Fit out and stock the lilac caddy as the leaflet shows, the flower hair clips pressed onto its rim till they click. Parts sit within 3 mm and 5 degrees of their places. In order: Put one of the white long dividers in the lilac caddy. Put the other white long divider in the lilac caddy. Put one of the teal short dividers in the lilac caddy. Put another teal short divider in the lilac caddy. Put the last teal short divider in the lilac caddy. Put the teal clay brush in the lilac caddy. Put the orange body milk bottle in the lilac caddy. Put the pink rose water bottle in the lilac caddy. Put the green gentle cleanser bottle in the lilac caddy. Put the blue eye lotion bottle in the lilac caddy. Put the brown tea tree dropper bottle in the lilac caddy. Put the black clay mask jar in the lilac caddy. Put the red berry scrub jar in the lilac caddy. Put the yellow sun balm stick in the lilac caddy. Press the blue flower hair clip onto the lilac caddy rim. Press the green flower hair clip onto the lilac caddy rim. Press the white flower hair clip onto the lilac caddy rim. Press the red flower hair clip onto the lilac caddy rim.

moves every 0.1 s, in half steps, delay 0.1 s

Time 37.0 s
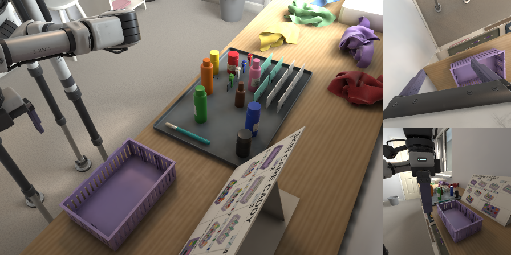C546 R391636373500600500570500572110e450602437

hold
B500501500
B501505502
B502510503
B503516505
B503520507
B504525508
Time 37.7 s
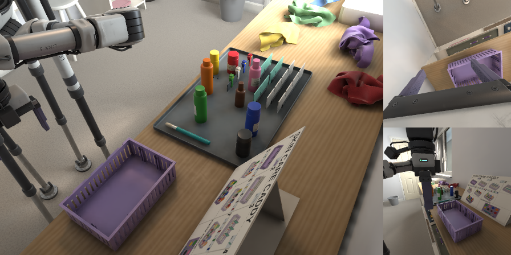C546 R396636377500600500569500572110e456602442

B505529509
B506533511
B506536512
B506539513
B507542513
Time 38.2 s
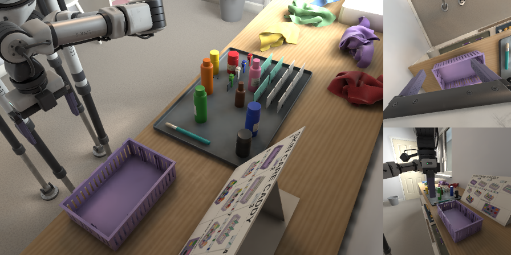C546 R414636390500600500566500575110e472602458

B507544514
B508545515
B507545515
B507545515
B507544514
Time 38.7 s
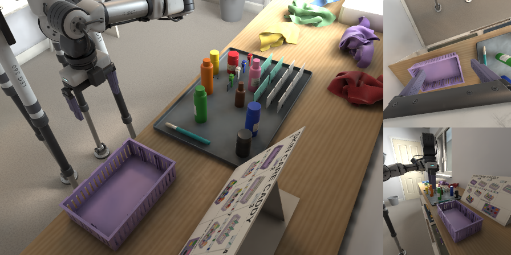C546 R438636409500600500562500578110e492602480

B508543514
B507541513
B507539513
B506536512
B505533511
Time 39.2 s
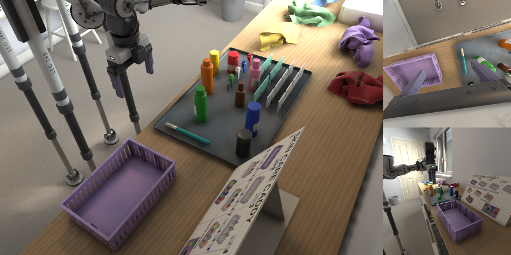C546 R459636428500600500558500581110e510602501

B504528509
B504524508
B504519506
B503515505
B502510503
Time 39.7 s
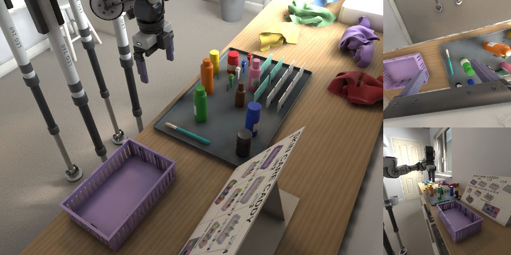C546 R472636440500600500556500583110e519602513

hold
hold
hold
R520504507500498500460e497488529
R545508517500494500460e492472557
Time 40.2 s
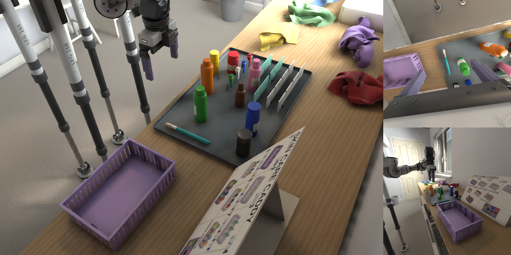C546 R473636441500600500556500583110e520601516

R575514526500480500460e482456585
R594518531500466500460e481474592
R611522538500452500460e481500587
R618524539500444500460
R621524539500440500460
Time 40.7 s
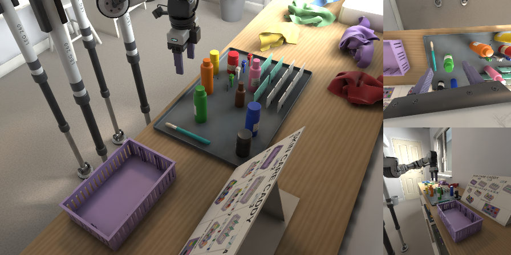C546 R496641449500600500531500595057e515597538

R621522539499438498470
R620524542501438497500
R620524542501438497500
R621524539500438500500
R621524539500438500500
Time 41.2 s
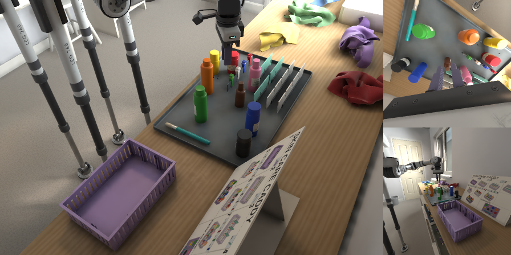C546 R527647460500600500476500597020e512600549

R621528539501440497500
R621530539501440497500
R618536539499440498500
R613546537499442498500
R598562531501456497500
